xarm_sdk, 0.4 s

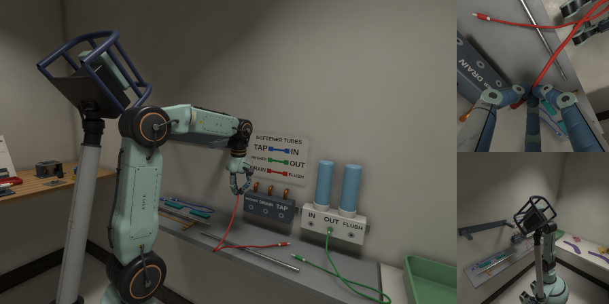R 391 -66 221, 11 4 -99, -46 89 -2, 1, tips 0 -13 148, 5 5 147, -5 3 148. Base. Camera -346 -463 542, 84 51 -19, 52 -85 4
arm.set_servo_cartesian([391.3, -65.6, 220.5, -178.8, 6.8, -152.4])
arm.set_gripper_position(5)
arm.move_thumb(0.0, -12.9, 147.6)
arm.move_index(5.0, 4.6, 147.4)
arm.move_middle(-4.7, 3.0, 148.5)
base.move(0.0, 0.0, 0.0)

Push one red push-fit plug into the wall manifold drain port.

arm.set_servo_cartesian([421.6, -108.1, 183.3, -178.3, 6.6, -159.8])
arm.set_gripper_position(71)
arm.move_thumb(0.0, 4.8, 139.0)
arm.move_index(-14.2, -8.5, 133.1)
arm.move_middle(17.6, -10.3, 132.2)
base.move(0.1, 0.0, 0.0)
